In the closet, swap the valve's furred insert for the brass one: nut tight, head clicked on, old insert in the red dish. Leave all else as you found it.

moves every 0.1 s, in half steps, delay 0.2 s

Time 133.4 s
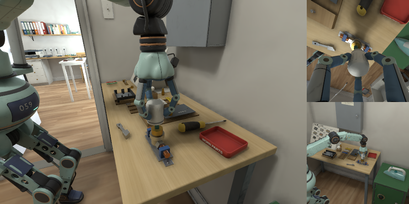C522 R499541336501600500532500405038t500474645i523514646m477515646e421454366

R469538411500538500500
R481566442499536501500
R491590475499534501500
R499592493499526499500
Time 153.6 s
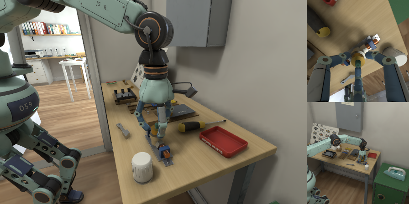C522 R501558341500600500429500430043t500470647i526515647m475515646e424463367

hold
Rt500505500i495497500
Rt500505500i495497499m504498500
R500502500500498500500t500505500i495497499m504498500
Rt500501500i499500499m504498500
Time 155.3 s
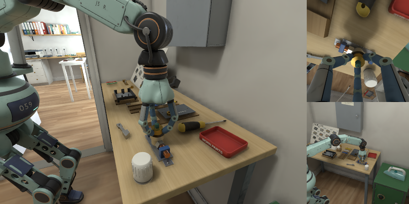C522 R501558341501600500538500408028t500478646i519512646m480510646e424462367

R500498500500394500500
R500498500499392501500
R500498500499392501500
R500498500501392501500
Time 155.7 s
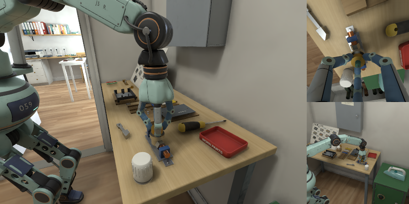C522 R501558341500600500594500465028t500478646i519511646m480511646e424462367

R500498500501392501500
R500498500500390500500
R500498500500394500500
R500498500499392501500
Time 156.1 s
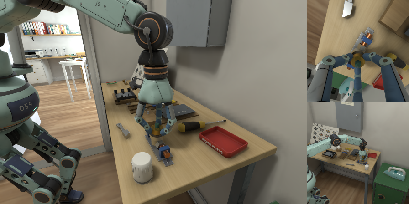C522 R501558341500600501590500544028t500478646i519511646m481511646e424462367

R500498500499392501500
R500498500500392500500
R499498501500392500500
R499498501500392500500
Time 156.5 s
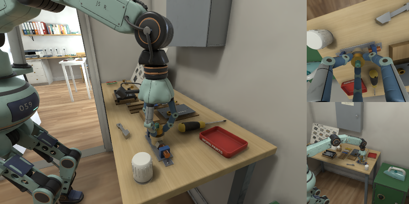C522 R501558341500600500530500595028t500478646i519511646m481511646e424462367

R500498500500392500500
R500498500500396500500
R500498500500412500500
R499498501500430500500
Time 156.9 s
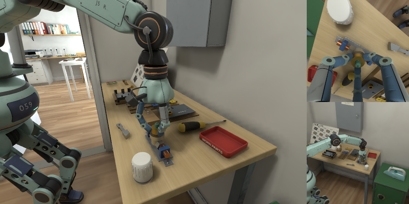C522 R501558341500600500451500587028t500478646i519511646m481511646e424462367

R499498501500460500500t500514494i483487491m519493491
Rt500512495i486489492m517494492
R500500500500498500500t500514494i483488491m519493491
Rt500512495i486490493m515494493
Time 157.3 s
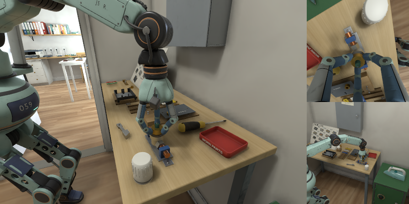C522 R501558341500600500414500552028t500478646i519511646m481511646e424462367

Rt500513495i484490492m516493492
hold
Rt500510496i488492494m512495494
R500498500t500503499i496497499m504498499
R500496500t500499500i501500500m499501500
R500496500500502500500t500497500i503501500m497502500
R500496500t500495500i504502500m496503500
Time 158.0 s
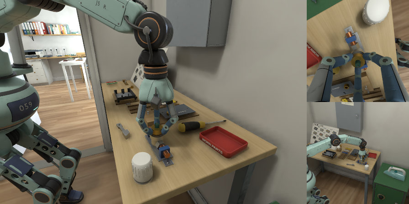C522 R501557341500600500414500551029t500478646i520511647m481511646e424462368

R500498500500504500500t500494500i505503500m495503500
R500500500500510500500t500496500i503503500
R500500500500528500500m498501500
R500500500500548500500
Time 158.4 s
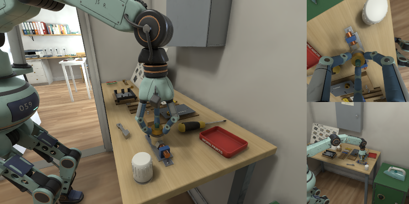C522 R501557341500600500415500553039t500472647i524513647m477514646e424462368

R500500500500574500500
R500500500500598500500
R500500500500608500500
R500500500500608500500
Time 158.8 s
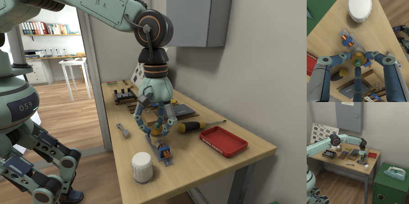C522 R501557341500600500439500579043t500471647i526515647m475515646e424462368

R500500500499610499500
R500500500499608499500
R499500501501608499500
R500500500501610499500
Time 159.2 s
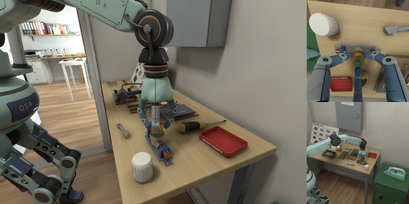C522 R501557341500600500516500599043t500471647i526515647m475515646e424462368

R500500500500612500500
R500500500500608500500
R500500500500610500500
R499500499500608500500
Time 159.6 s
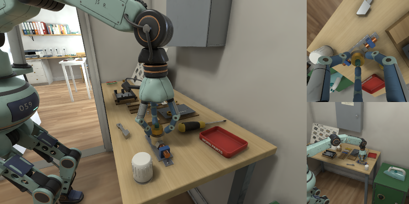C522 R501557341500600500583500555043t500471647i526515647m475515646e424462368

R500500500499608499500
R500500500499610499500
R500500500501610499500
R500500500501610499500
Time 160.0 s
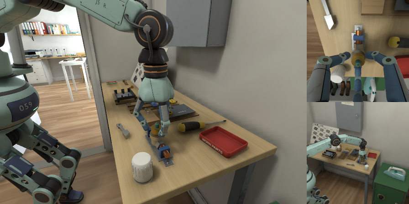C522 R501557341500600500597500477043t500471647i526515647m475515646e424462368

R500500500500610500500
R500500500500608500500
R500500500499608499500
R500500500499606499500
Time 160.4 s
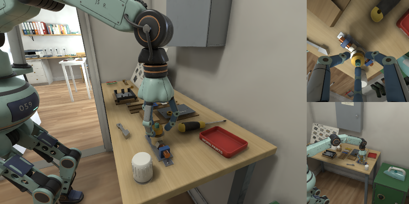C522 R501557341500600500548500412043t500471647i526515647m475515646e424462367

R500500500500590500500
R500500500500570500500
R500500500500540500500
hold
